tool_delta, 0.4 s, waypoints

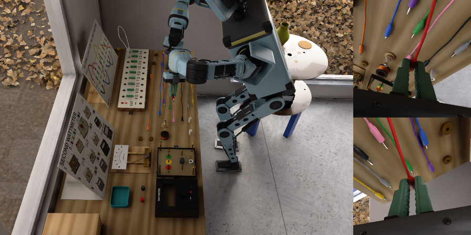R 26 1311 1739, -9 90 42, -96 -19 20, 10. L 38 1311 1363, -4 91 -42, 95 16 25, 10. Base. Camera 1420, 3 74 67, 100 -4 0

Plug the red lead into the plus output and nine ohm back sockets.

R547539472495540548490 L512446487505541457490 B500500500
